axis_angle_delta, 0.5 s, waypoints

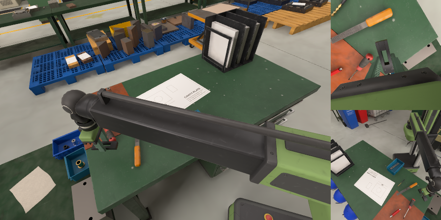R 125 903 110, 1 4 -100, -96 -27 -2, 32. Camera -117 510 678, 63 26 -73, 29 -95 -8

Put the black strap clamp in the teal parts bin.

position: 9.9 -15.1 0.0; rotation: -0.08 0.03 -1.00 28.4; gripper: 0.0
